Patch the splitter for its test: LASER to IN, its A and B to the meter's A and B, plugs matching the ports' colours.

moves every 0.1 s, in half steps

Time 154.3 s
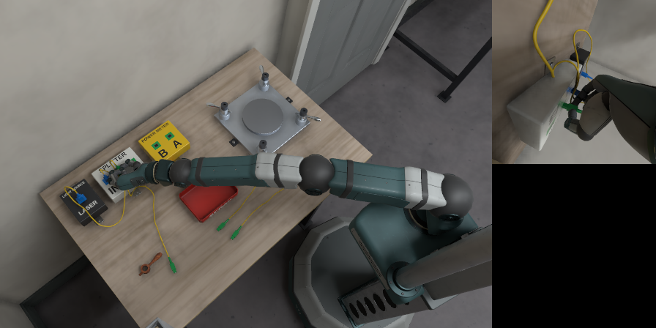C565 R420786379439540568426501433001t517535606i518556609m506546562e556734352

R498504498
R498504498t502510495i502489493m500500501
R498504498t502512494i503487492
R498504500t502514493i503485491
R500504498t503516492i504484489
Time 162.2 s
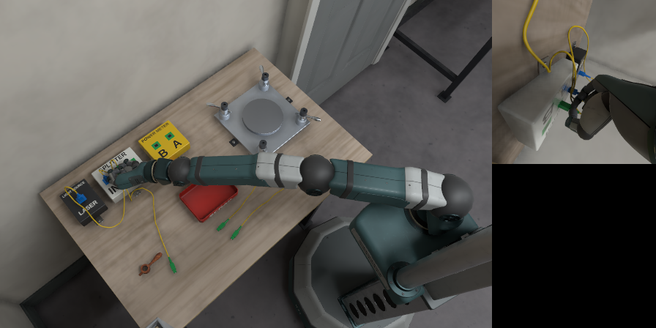C565 R420784379440543567425500433000t517537606i519552608m507545563e556734352

R502494502
hold
R500494502
R500494502
hold
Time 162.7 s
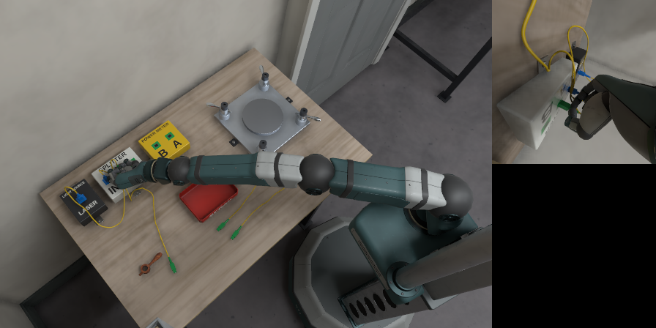C565 R420784379440543567425500433000t518537606i519552608m507545563e556733352

hold
R502498500t501506497i502494496
Rt500501499i500501498m500501503
R500500500t500495501i499509499m500500506
R502500496t499493500i497511499m500497509
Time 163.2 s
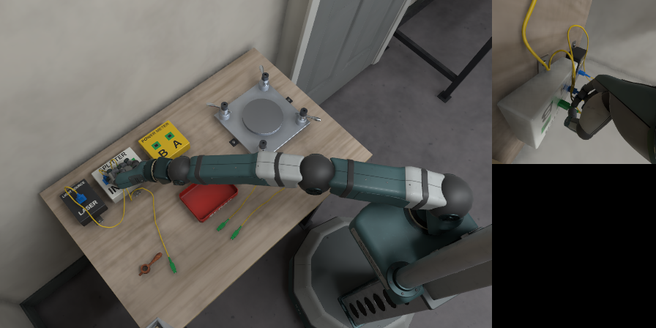C565 R420784379440543567425500433000t518535606i519557607m507545567e556733352

R512490484500498500500t500492500i498510500m499499508
R526480470t500495500i499506500
R534474464500496500500t500496500i500504500m500501502
R534472464500496500500i500502500m500500501
R536468462498496498500
